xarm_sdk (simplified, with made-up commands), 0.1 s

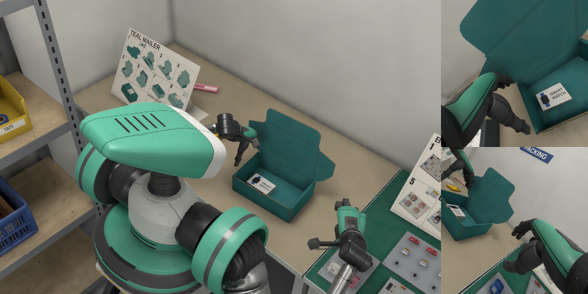R 433 -298 164, 45 27 -85, 74 43 52, 59, tips 15 10 124, 24 84 125, 7 84 125, -10 40 66, -22 39 60. L 509 97 134, 1 1 -100, -100 -2 -1, 96, tips 15 12 123, 21 -105 124, 4 -106 125, -13 -107 122, -27 -102 103. Base. Camera -427 -555 1269, 55 46 -70, 64 -77 0
right.set_servo_cartesian([432.8, -298.5, 164.5, 148.5, -0.6, 120.4])
right.set_gripper_position(527)
right.move_thumb(14.9, 9.6, 124.3)
right.move_index(23.6, 84.4, 125.1)
right.move_middle(6.7, 83.8, 125.1)
right.move_ring(-9.8, 40.1, 66.3)
right.move_little(-21.7, 39.4, 59.8)
left.set_servo_cartesian([508.6, 97.4, 133.6, -179.3, 0.6, -88.6])
left.set_gripper_position(850)
left.move_thumb(15.3, 12.1, 123.0)
left.move_index(20.8, -105.4, 124.3)
left.move_middle(4.0, -106.0, 125.2)
left.move_ring(-12.7, -106.9, 121.8)
left.move_little(-27.5, -102.3, 103.4)
base.move(0.0, 0.0, 0.0)

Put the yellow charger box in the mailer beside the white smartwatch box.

right.set_servo_cartesian([433.0, -298.6, 164.3, 148.6, -0.6, 120.3])
right.set_gripper_position(529)
right.move_thumb(15.0, 9.4, 124.2)
right.move_index(23.6, 84.6, 125.1)
right.move_middle(6.7, 84.0, 125.1)
right.move_ring(-9.7, 40.1, 65.7)
right.move_little(-21.5, 39.5, 59.8)
left.set_servo_cartesian([509.4, 153.9, 136.3, -179.6, 0.4, -85.6])
left.move_thumb(15.3, 11.6, 123.4)
left.move_index(20.7, -106.0, 124.4)
left.move_middle(4.1, -105.4, 125.4)
left.move_ring(-12.6, -106.8, 121.8)
left.move_little(-27.8, -104.0, 102.3)
base.move(0.1, 0.0, 0.0)
